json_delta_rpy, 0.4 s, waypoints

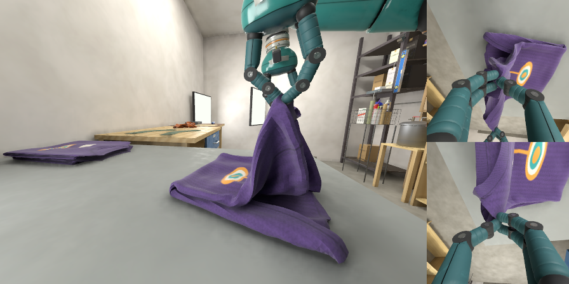R 461 -419 200, -6 -15 -99, 78 60 -14, 0, tips 0 -3 141, 12 6 144, -12 5 144. L 326 -239 200, 0 -22 -98, 80 59 -13, 0, tips 0 6 143, 12 -7 145, -12 -8 145. Base. Head -28 10. Camera 178 -44 168, 87 -46 -17, -47 -88 0

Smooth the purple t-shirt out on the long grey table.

{"right": {"position": {"x": 25.4, "y": 20.0, "z": 17.8}, "rotation": {"roll": -0.8, "pitch": -0.6, "yaw": -0.3}, "thumb": {"thumb_x": 0.0, "thumb_y": 22.4, "thumb_z": -15.1}, "index": {"index_x": 0.0, "index_y": -19.5, "index_z": -10.6}, "middle": {"middle_x": 0.0, "middle_y": -18.8, "middle_z": -10.2}}, "left": {"position": {"x": 25.3, "y": 20.1, "z": 17.8}, "rotation": {"roll": -0.4, "pitch": -0.3, "yaw": -0.5}, "thumb": {"thumb_x": 0.0, "thumb_y": -9.2, "thumb_z": -4.4}, "index": {"index_x": 0.0, "index_y": 7.7, "index_z": -3.2}, "middle": {"middle_x": 0.0, "middle_y": 8.9, "middle_z": -4.0}}, "base": {"forward": -0.1, "left": -0.1, "turn_left": 0.0}, "head": {"pan": 0.2, "tilt": 0.0}}
